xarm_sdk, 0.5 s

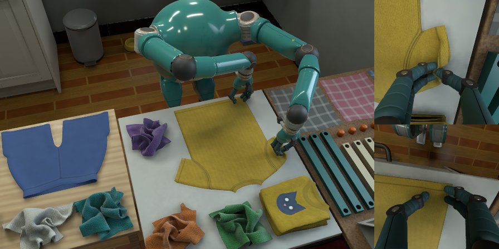R 341 127 798, 0 0 -100, -19 98 0, 28, tips 0 -23 145, 12 22 146, -12 22 146. L 648 189 796, 0 0 -100, 1 100 0, 0, tips 0 5 142, 12 -6 144, -12 -6 144. Base. Camera 1294 -433 1993, -58 19 -79, 29 96 2
right.set_servo_cartesian([340.6, 126.8, 797.6, 180.0, -0.2, -168.8])
right.set_gripper_position(190)
right.move_thumb(0.0, -22.9, 145.3)
right.move_index(11.5, 22.2, 146.2)
right.move_middle(-11.5, 22.4, 146.3)
left.set_servo_cartesian([647.9, 189.1, 795.6, -179.9, -0.3, 179.5])
left.set_gripper_position(0)
left.move_thumb(0.0, 5.4, 141.9)
left.move_index(11.5, -6.1, 143.8)
left.move_middle(-11.5, -5.7, 143.7)
base.move(0.0, 0.0, 0.0)

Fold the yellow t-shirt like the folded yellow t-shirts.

right.set_servo_cartesian([341.9, 120.5, 793.6, 180.3, -0.2, -168.8])
right.set_gripper_position(0)
right.move_thumb(0.0, 3.7, 135.5)
right.move_index(11.5, -0.3, 139.5)
right.move_middle(-11.5, 0.0, 139.6)
left.set_servo_cartesian([648.9, 188.9, 794.6, -179.9, -0.3, 179.5])
left.move_thumb(0.0, -15.5, 128.9)
left.move_index(11.5, 9.7, 135.7)
left.move_middle(-11.5, 9.8, 135.6)
base.move(0.1, 0.1, 0.0)
